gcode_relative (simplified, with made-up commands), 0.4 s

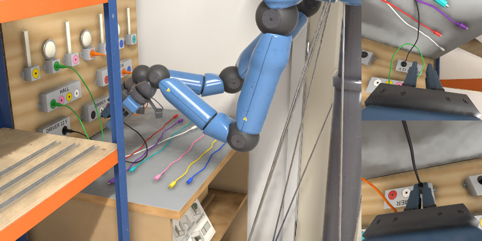R 748 24 113, 71 0 -70, 0 100 0, 11. L 597 241 160, 68 18 -71, -26 97 0, 24. Base. Camera -216 1583 690, 37 -87 -32, -92 -39 -2

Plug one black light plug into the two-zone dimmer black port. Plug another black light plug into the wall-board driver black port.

T1 G91 G1 X5.4 Y-0.1 Z0.4 A0.0 B0.0 C0.0 S0.0
